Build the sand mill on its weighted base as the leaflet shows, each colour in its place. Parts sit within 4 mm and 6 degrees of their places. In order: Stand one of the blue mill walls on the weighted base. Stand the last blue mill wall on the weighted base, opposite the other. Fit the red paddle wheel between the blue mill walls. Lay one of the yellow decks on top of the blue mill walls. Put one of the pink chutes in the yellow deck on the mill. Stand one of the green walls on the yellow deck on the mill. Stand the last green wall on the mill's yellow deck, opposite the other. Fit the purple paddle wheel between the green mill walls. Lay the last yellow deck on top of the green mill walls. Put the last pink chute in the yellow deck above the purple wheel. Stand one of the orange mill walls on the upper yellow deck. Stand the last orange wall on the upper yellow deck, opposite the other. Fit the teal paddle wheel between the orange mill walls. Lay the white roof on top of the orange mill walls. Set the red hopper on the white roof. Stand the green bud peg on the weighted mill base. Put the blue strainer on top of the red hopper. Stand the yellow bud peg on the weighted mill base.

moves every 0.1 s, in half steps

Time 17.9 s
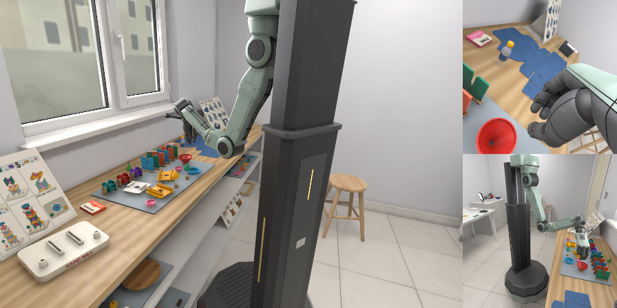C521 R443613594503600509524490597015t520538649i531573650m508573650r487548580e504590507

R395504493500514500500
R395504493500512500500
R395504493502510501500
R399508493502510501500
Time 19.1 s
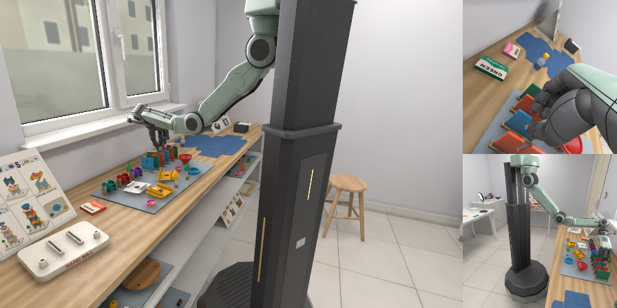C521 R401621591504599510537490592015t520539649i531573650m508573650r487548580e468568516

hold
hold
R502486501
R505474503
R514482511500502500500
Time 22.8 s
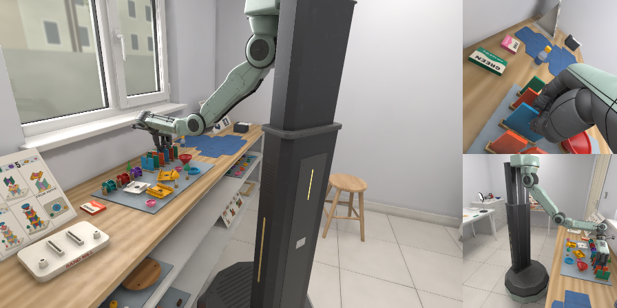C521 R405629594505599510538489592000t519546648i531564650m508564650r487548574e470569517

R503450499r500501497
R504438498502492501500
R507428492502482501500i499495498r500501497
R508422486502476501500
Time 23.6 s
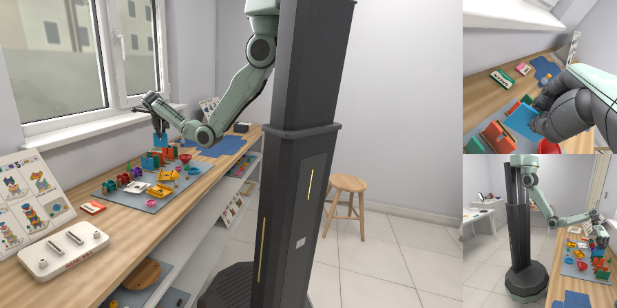C521 R405603581499599513503487599000t519546648i531564649m508564650r487550568e480580509

R481494407498462499500
R478504401498460499500
R479510399498460499500
R479512402498460499500
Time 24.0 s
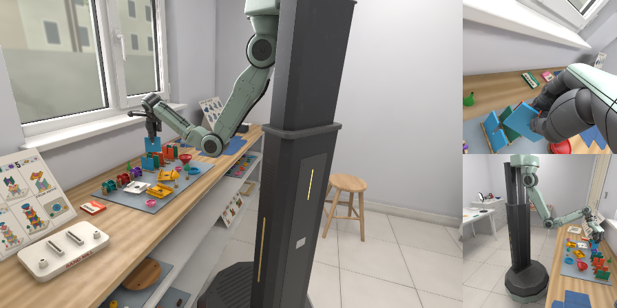C521 R401603560496599512473487596000t519546648i531564649m508564650r486551568e488586499

R479512402498460499500
R480512404498460499500
R481512407498462499500
R483512408498462499500
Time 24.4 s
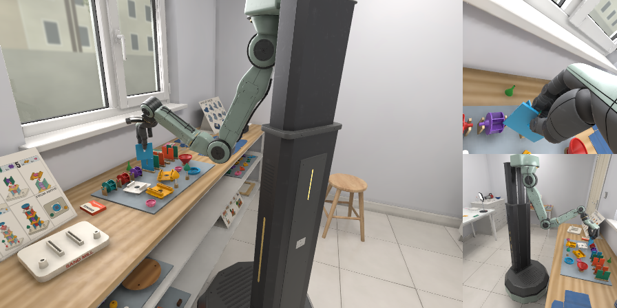C521 R396606539494599511446488584000t519546648i531564649m508564650r486551568e494590492

R483512408498460499500
R483510408497460501500
R482510410497460501500
R483510411498460499500
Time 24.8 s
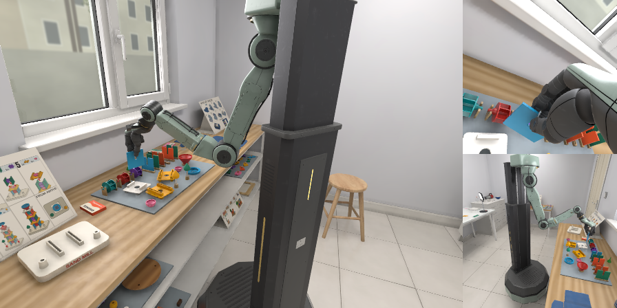C521 R392608518492599508424488563000t519546648i531564649m508564650r486551568e499592488

R483508411498460499500
R483508411497462501500
R482508410497462501500
R482508410497460501500
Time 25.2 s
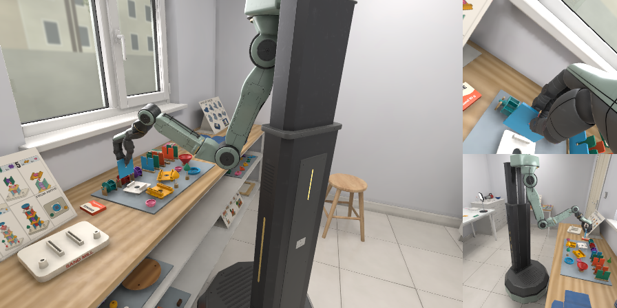C521 R389610498490599505408489538000t519546648i531564649m508564650r486551568e501593485

R480508409497460501500
R480508409498460499500
R479508406498460499500
R479510406497460501500
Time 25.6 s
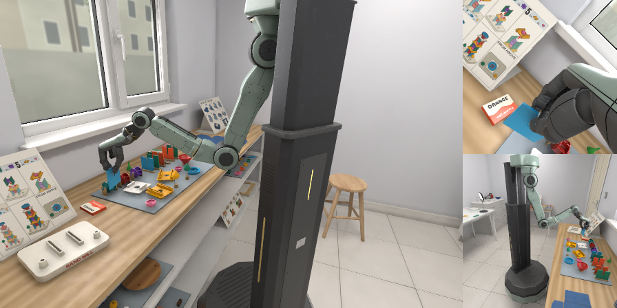C521 R384611478490599502401490509000t519546648i531564649m508564650r486551568e500592482

R479510406497460501500
R480510404497462501500
R478510403497462501500
R478510403497460501500
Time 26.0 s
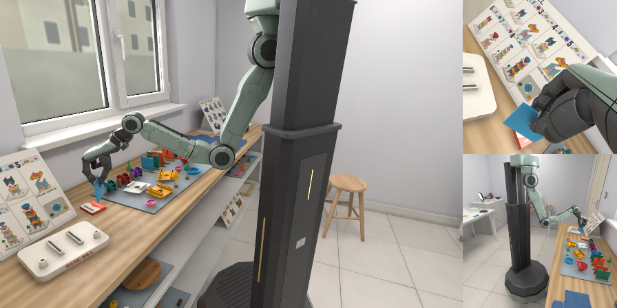C521 R380614457490599499403490479000t519546648i531564649m508564650r486551568e495590479

R478510403497460501500
R479512406498462499500
R479512406500460500500
R481512407499460502500
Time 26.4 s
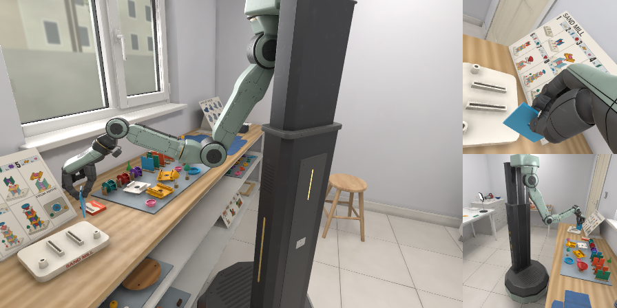C521 R375616436491600496413490451000t519546648i531564649m508564650r486551568e487586474

R482510410497462501500
R482510413497462501500
R483506415497460501500
R484506418498462499500
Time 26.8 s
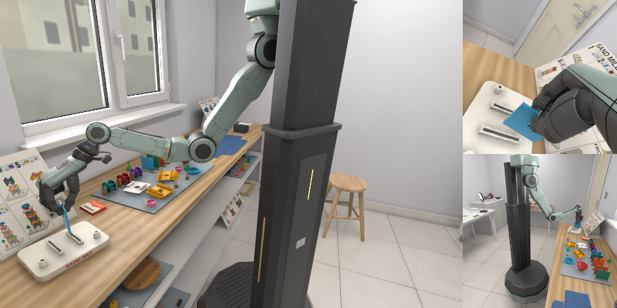C521 R372618416492599493432490428000t519546648i531564649m508564650r486551568e477580469

R482506424498468499500
R486508433498474499500
R491514460497484501500
R496520484499492502500
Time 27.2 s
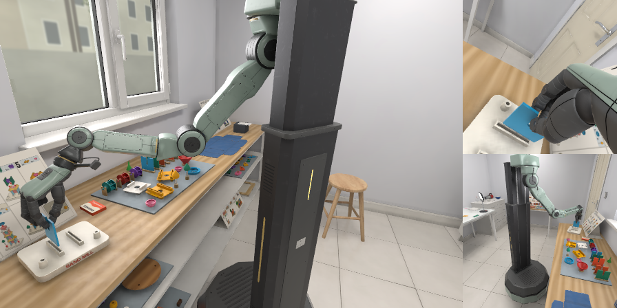C521 R369621404494600492445490417000t519546648i531564649m508564650r486551568e467572463

R498514496
R500504500
hold
hold
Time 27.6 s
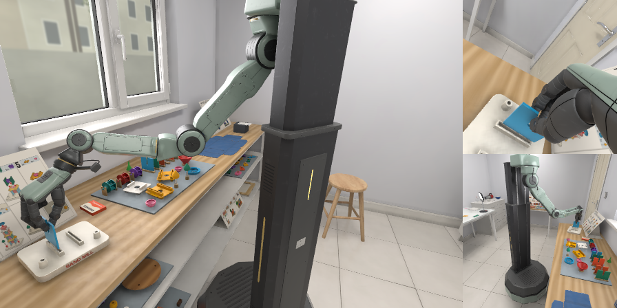C521 R369622404494599492445490417000t519546648i531564649m508564650r486551568e467572463

R505502499498500499500
R508504498499498497500
R507506500
R503506499
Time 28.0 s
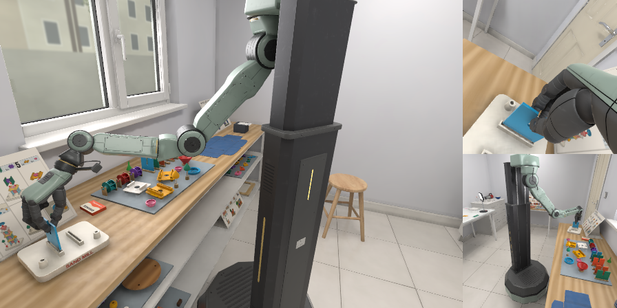C521 R371623404495600491446490417000t519546648i531564649m508564650r486551568e468572463

R500510500
R500512500
R500512500
R500514500
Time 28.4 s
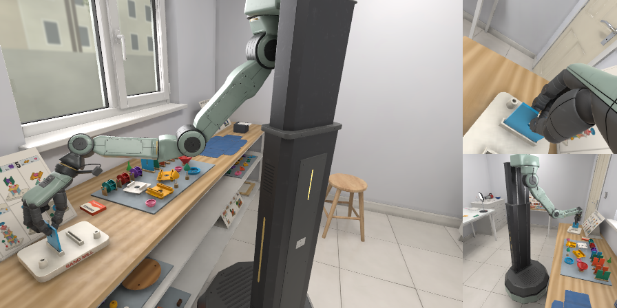C521 R371626404495600491446490417000t519546648i531564649m508564650r486551568e468572463

R500514500
R502514501
hold
R500502500
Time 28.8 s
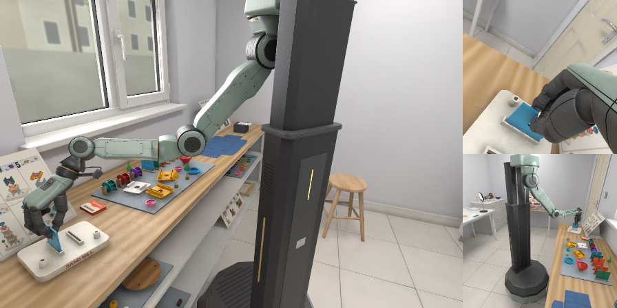C521 R371628404495600491446490417000t519546648i531564649m508564650r486551568e468572463

hold
hold
Rt500509497i499496499m500495498
R502500501t500503499i500499499m500498499
Rt500499500i500501500m500501500
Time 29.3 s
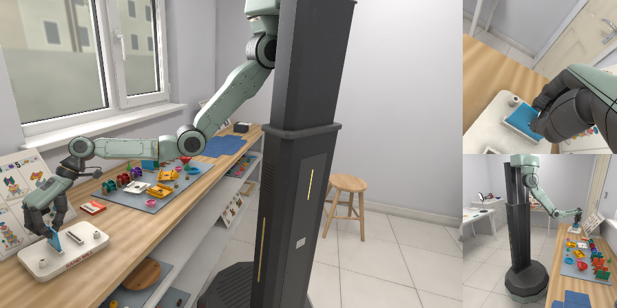C521 R371628404495600491446490417000t519546648i531564649m508564650r486551568e468572463

R500500500
R500498500t500499500i500501500m500501500
R502496501t500499500i500501500m500501500
R502484501t500497500i500503500m500503500
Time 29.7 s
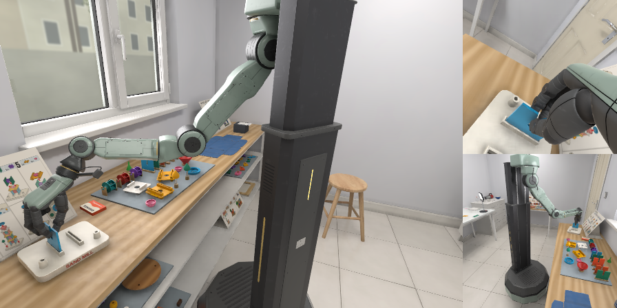C521 R371628404495600491446490417003t519544648i531566649m508566650r486551568e468572463

R499470502t500493500i500508500m500509500r500499503
R501460503t500492500i500509500m500510500r500498507
R502458508t500495500r500497508
R505468531r500498508
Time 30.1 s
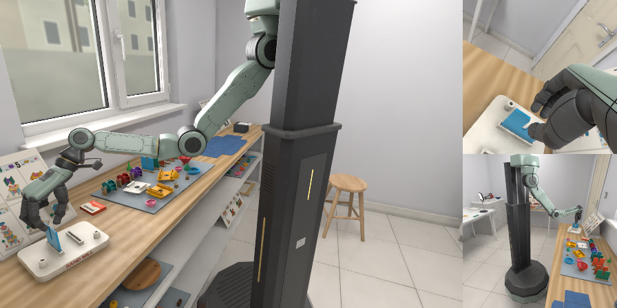C521 R371620405495599491446490417019t519536648i531574649m508575650r487549574e468573463

R507480558502498501500
R511488583i500501501r500500503
R515490600502498504500
R515494607504496505500
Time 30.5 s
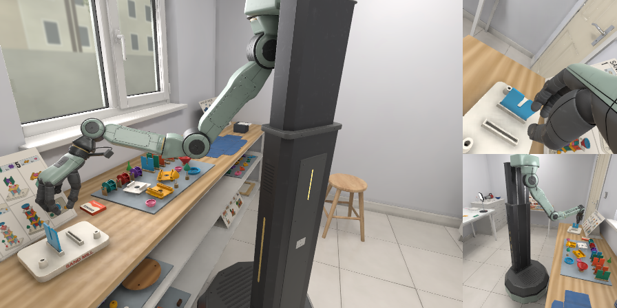C521 R373616422493599492447489416021t519536648i531576650m508576650r487548579e472577471

R515496607504496505500r500500501
R515498607504496505500
R515500607506496506500
R515498607506496506500
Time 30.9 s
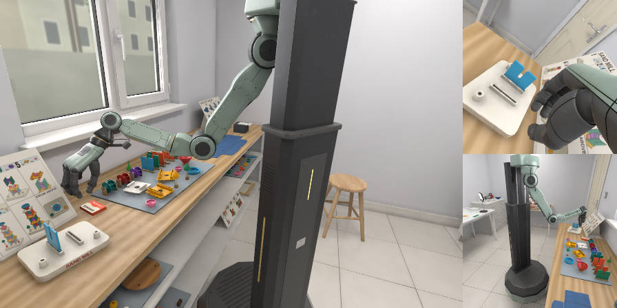C521 R376616445488599495450489414021t519536648i531576650m508576650r487548580e478582481

R515498607506496506500
R515500607506494506500
R515502607505494508500
R514500609505496508500
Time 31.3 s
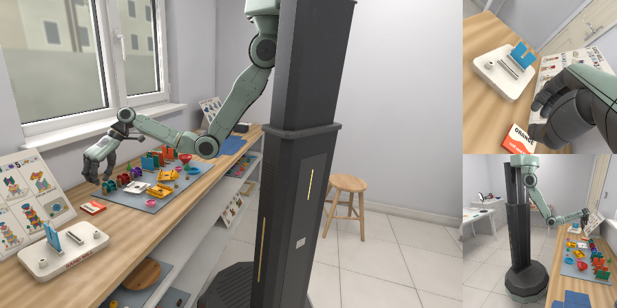C521 R380615469482598498454489412021t519536648i531576650m508576650r487548580e482584489

R515500607506496506500
R515500607505494508500
R515502607505496508500
R515502607505496508500
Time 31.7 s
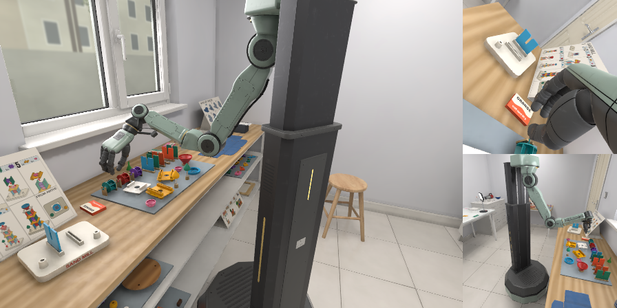C521 R383615493476597500458489410021t519536648i531576650m508576650r487548580e485584498

R516502605507496509500
R516500605505496508500
R515502607506496506500
R514502606505496508500
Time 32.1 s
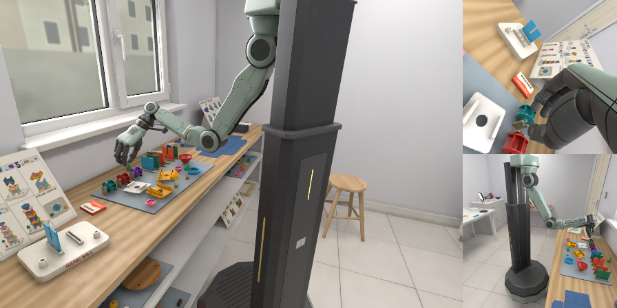C521 R386615517469595502462490408021t519536648i531576650m508576650r487548580e485583507

R515502604503496507500
R516502605504496505500
R515504607504496505500
R515506607503498507500
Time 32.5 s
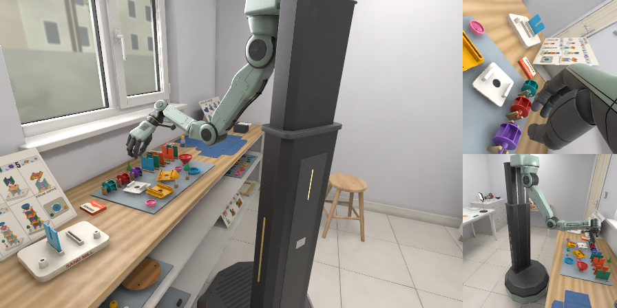C521 R390616540464593503465490407021t519536648i531576650m508576650r487548580e484578518

R514506601504498505500
R513510587
R508512568502500501500
R505520538
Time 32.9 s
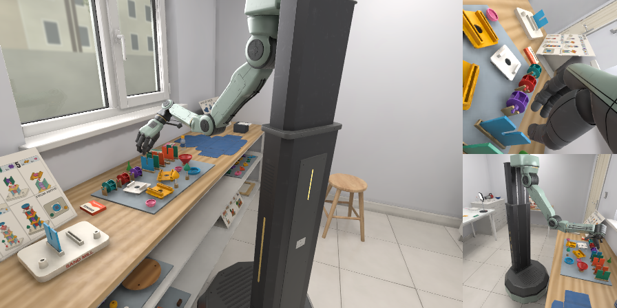C521 R392618560462592503467490406021t519536648i531576650m508576650r487548580e482572529

R503524514
R502516501
hold
hold
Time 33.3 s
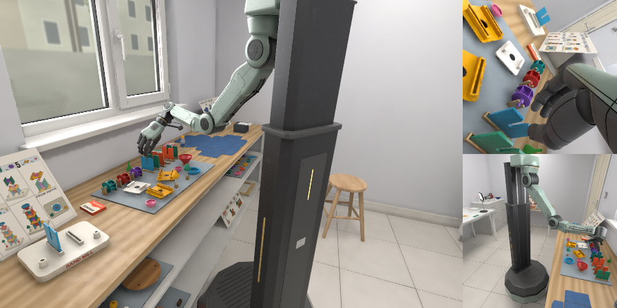C521 R393621562462592504467490406021t519536648i531576650m508576650r487548580e482571530

hold
R498512499t500502501i500497500m500497500
R498522499t501501500i500497499m500499500
R499526497t501506499i500495499m500497499r500500498
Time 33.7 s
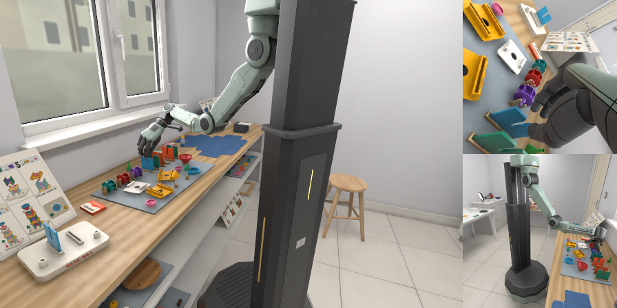C521 R392624561462592504466490406018t519537649i531574650m508575650r487548580e482571530

R500524500t500502500i500499500m500499500r500501500
R500524500t500503500i500498500m500498500r500500499
R500524500t500498501i500501501m500500501r500500501
R500522500t500499500i500501500
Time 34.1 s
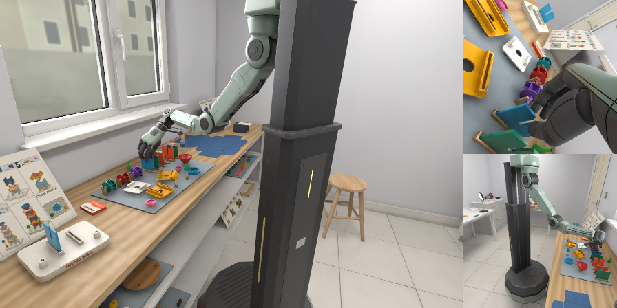C521 R392630561462592504466490406013t520540648i531572650m508573650r487548579e482571530

R500520500
hold
hold
R500500500
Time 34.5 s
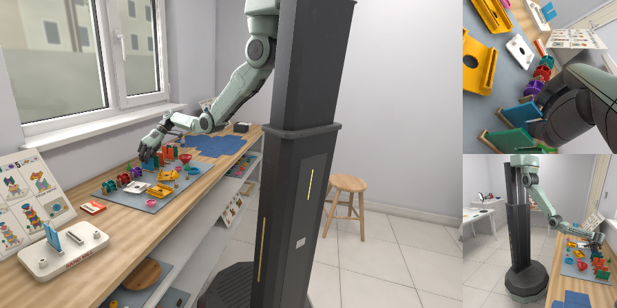C521 R392632561462592504466490406015t520539648i531573650m508574650r487548580e482570531

hold
Rt500501500i500498500m500497499
Rt500504500i500495500m500494499
Ri500495500
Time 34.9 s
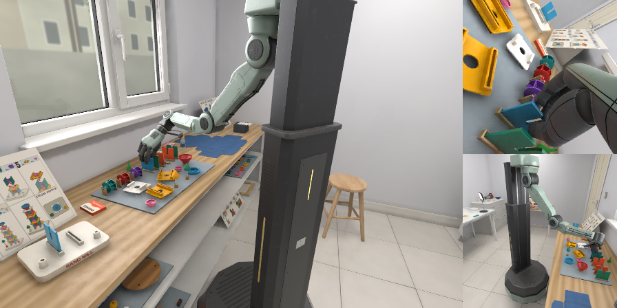C521 R392632561462592504466490406012t520540648i531571650m508571650r487548580e482570531

Rt500504500i500495500m500496500
Rt500504500i500495500m500496500
Ri500495500m500496500
Rt500504500i500495500m500496500
